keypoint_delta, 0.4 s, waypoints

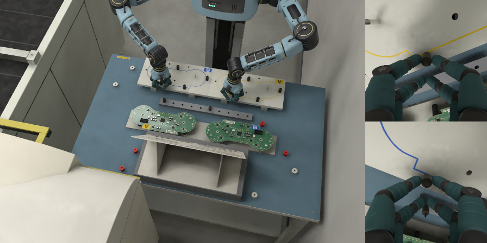R -141 1470 1066, 0 100 0, 98 0 21, 13, tips 19 -14 131, 19 16 131, -19 8 129, -19 -8 129. L 192 1469 991, 0 100 0, 79 0 -62, 13, tips 18 15 130, 19 -14 131, -19 -7 128, -19 8 128. Base. Camera 1526, -2 86 50, 100 3 0

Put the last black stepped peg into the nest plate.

R500498500489500498511500502t500494500i500505500m500511502r500489502 L501494503505500492491500504t500504501i500494500m500489502r500509502 B501500500
